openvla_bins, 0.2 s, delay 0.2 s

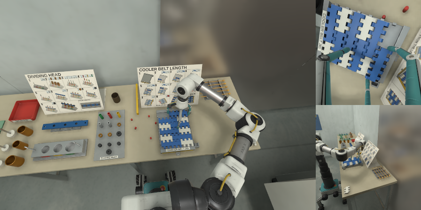R 136 86 1029, -2 62 79, 9 -78 62, 138, tips 0 -73 201, 68 36 200, -68 36 200. Base. Head -6 60. Camera 993, 0 -49 -87

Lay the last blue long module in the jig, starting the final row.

128 129 129 128 128 128 180 128 128 128 128 128 128 128 128 128 128 128 128 128 128
